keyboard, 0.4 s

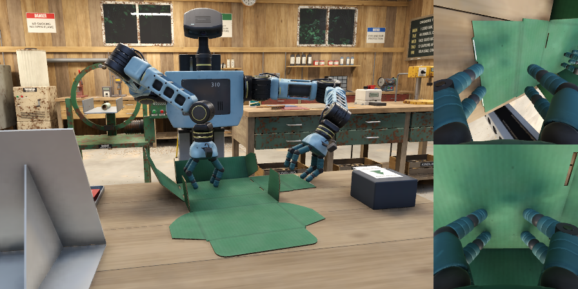R -43 317 990, 1 100 0, -97 0 -25, 47, tips 19 -32 130, 19 31 130, -19 30 130, -19 -30 130. L 262 298 1040, -58 80 -15, -77 -60 -20, 58, tips 19 37 131, 19 -37 131, -19 -37 131, -19 37 131. Base. Camera 334, 0 20 98, 100 1 0

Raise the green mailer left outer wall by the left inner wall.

R> z8 L> a2 r11 s1 x1
